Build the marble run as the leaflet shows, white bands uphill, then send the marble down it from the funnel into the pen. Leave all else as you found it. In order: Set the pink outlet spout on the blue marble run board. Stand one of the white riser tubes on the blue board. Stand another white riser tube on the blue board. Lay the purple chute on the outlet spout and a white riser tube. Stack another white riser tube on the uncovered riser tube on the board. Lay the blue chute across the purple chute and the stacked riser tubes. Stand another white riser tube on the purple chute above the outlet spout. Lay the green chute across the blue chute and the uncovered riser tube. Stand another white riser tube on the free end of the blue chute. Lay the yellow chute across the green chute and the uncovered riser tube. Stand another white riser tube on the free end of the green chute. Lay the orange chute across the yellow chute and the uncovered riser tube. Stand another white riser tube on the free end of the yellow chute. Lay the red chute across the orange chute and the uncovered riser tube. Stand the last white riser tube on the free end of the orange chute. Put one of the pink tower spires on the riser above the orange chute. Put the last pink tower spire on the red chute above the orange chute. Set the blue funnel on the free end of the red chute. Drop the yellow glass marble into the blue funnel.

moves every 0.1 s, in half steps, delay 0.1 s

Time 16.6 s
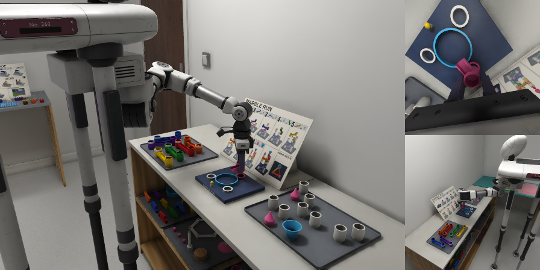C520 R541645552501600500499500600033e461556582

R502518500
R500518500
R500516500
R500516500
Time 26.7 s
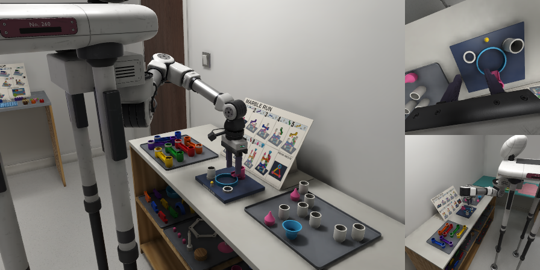C520 R534636528500600501453499588052e463547581

R573510418500464498500
R573510418498464498500
R573510418498464500500
R573512418500464500500
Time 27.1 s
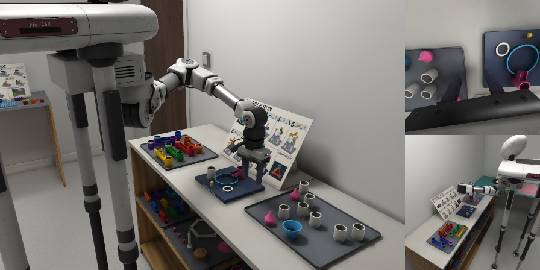C520 R549638511500600500432500574052e487551575

R573512418500466500500
R571514420500466498500
R567516424500468498500
R554518439500474498500
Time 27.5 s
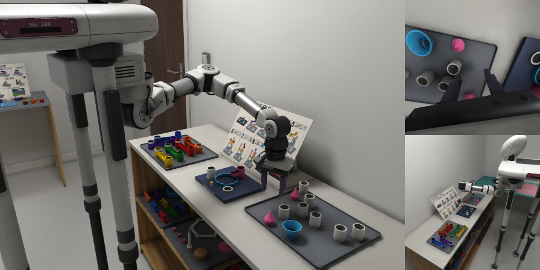C520 R564641494500600500416500554052e507556563

R539518456500482498500
R519512479
hold
R502500500498500500500
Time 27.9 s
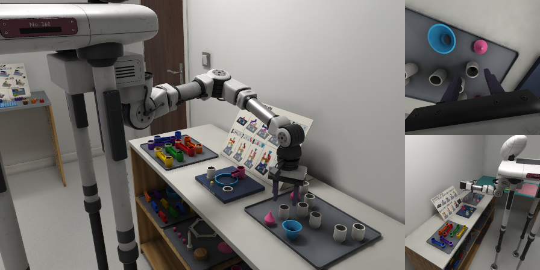C520 R571644486500600501411500545052e517559555

hold
R500500502500500500500
R500502502
R500514500
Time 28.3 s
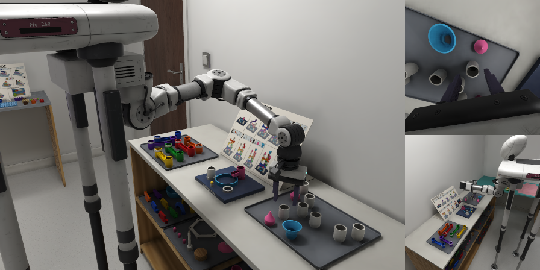C520 R571644487500600500411500545052e517560555

R500528500
R500536500
R500536500
R500534500
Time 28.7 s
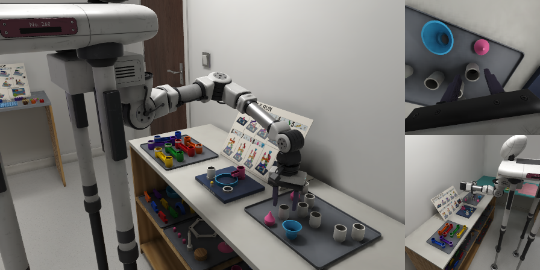C520 R571649487500600500411500545052e518562554

R500530500
R500518500
hold
hold
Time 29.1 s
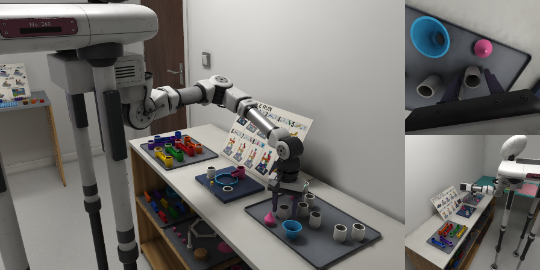C520 R571654487500600500411500545052e518565554

R500500500500500500477
hold
hold
hold
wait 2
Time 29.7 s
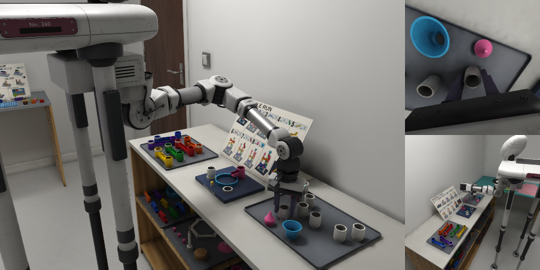C520 R571654487500600500411500545033e518565554

hold
hold
R500478500500500500496
R496460504500498500500
R483456515500492500500
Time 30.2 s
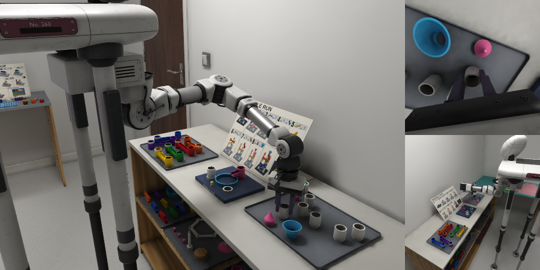C520 R571652487500600500411500545032e518565554

R466468530500484500500
R449476549500474500500e447484549
R436482560500466500500
R428486566500462500500
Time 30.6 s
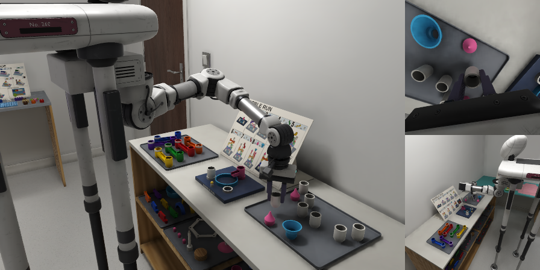C520 R563645494501600500405501532032e511559560

R426488566500462502500
R426490566500462502500
R428492566500462502500
R428492566500464500500
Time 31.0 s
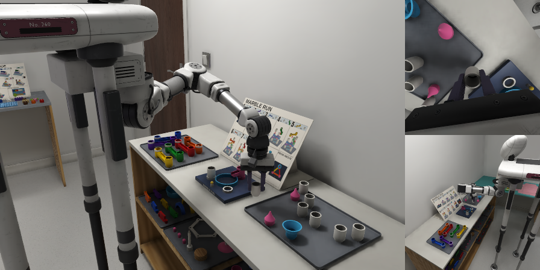C520 R547643508501600500400501505032e494555572

R428494564500464500500
R430496564500464500500
R434500560500466502500
R449506547500474502500
